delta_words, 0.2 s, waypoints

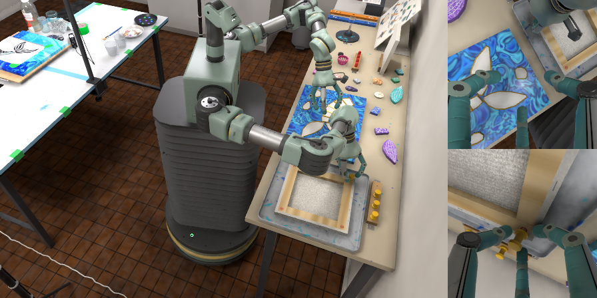R 478 1027 823, 23 90 -36, 60 16 79, 35, tips 0 -25 147, 22 13 146, -22 12 146. L 401 884 1047, 15 88 -44, -37 -36 -86, 70, tips 0 43 147, 37 -22 147, -37 -22 147. Base. Camera 1074, 0 73 68, 100 0 0

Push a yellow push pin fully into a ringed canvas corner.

R up 1 near 1 tipaway 4 ccw 1 tipleft 2 open 1t500500500i500500500m501500500 L right 0 open 1t500501500i500500500m500500500
